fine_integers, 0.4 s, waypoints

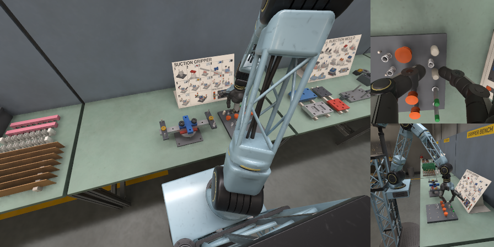R 516 -274 74, 5 -1 -100, 99 -12 5, 22, tips 0 -24 176, 30 125 157, 0 22 178, -30 124 157. Base. Head -17 54. Camera 10 182 755, 56 -17 -81, -29 -96 0
51638,-27419,7436,23214,20595,462,2225,0,-2403,17624,3035,12484,15674,0,2152,17822,-3034,12433,15721,0,0,0,-2956,9410

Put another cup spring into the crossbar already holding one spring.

51599,-27385,4554,22338,21463,543,1170,0,-1693,17624,3034,12552,15650,0,1639,17821,-3034,12516,15641,-10,1,0,-2951,9413
